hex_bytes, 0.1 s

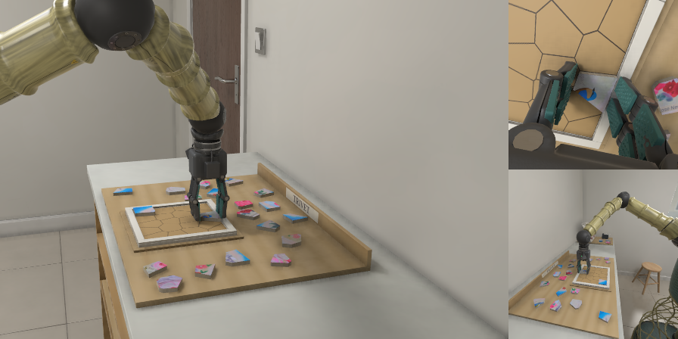R -102 494 1284, 0 100 0, 94 0 33, 50. Camera 1342, 0 29 96, 100 -2 0

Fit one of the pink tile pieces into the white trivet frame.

7FE8027E3800800800763
